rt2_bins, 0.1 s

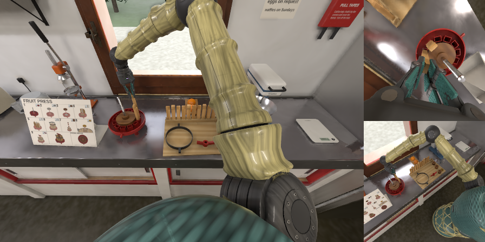R 887 -283 255, 0 -1 -100, 19 98 -1, 11. Base. Head -40 45. Camera 113 -53 752, 54 -45 -71, -64 -77 0

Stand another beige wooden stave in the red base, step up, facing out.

0 128 128 124 128 128 128 255 128 128 128 128 128
